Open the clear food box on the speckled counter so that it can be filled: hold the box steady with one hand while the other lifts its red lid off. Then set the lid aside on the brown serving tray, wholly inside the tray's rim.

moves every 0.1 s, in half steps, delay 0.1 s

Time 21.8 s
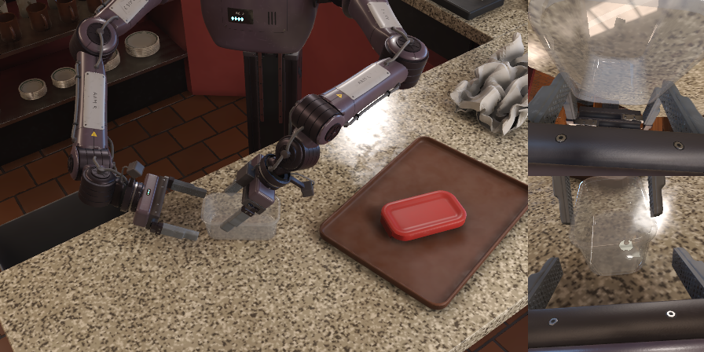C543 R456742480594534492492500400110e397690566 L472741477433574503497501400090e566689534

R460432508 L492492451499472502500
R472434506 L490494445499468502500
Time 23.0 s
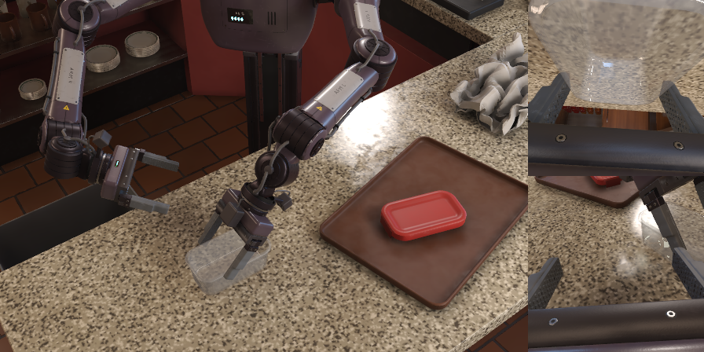C543 R447726480594534493492500400110e392682569 L468741444444575463555500417090e549690532

L504500502498498499500
hold
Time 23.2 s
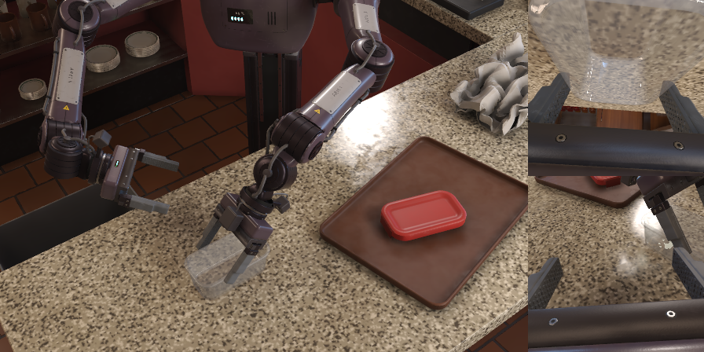C543 R447726480594534493492500400110e392682569 L468742443445574462556500417090e549690532

L502498505500500500500
hold
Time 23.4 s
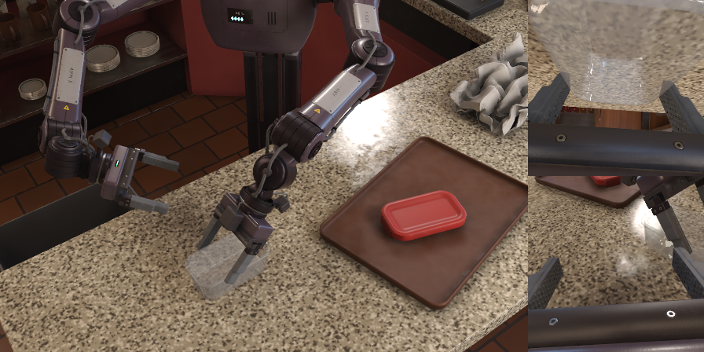C543 R447726480594534493492500400110e392682569 L468742443445574462557500418090e549690532

L502498505500500500521
hold
hold
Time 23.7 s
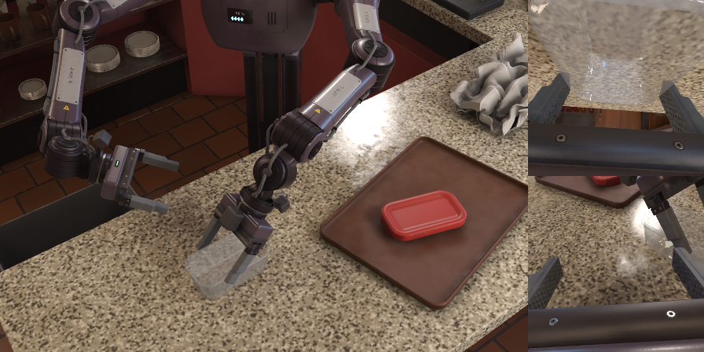C543 R447726480594534493492500400110e392682569 L468742443445574462557500418094e549690532

hold
hold
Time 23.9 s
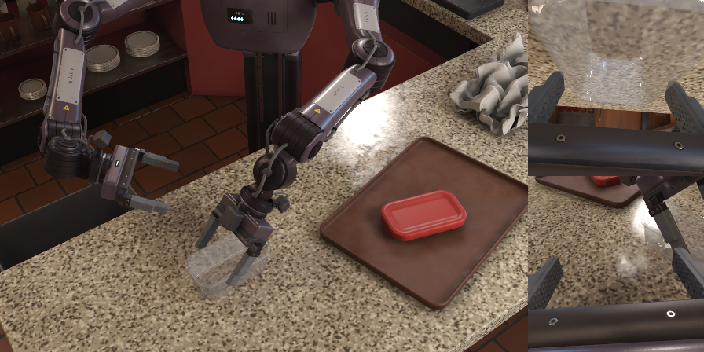C543 R447726480594534493492500400110e392682569 L468742443445574462557500418110e549690532

hold
L503494504
L504470505
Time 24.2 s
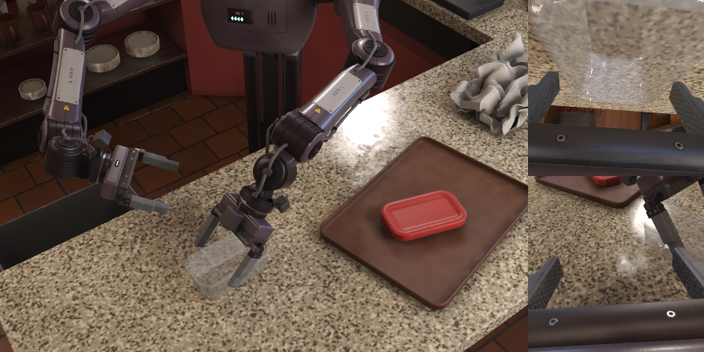C543 R447726480594534493492500400110e392682569 L468742443445574462557500418110e549690532

L507442508
L513420514
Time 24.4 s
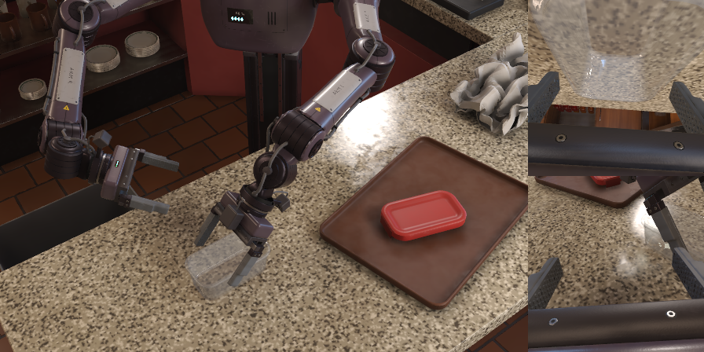C543 R447726480594534493492500400110e392682569 L468738443445574462557500418110e550687532

L520408517
Re507510495 L527408521e518454500
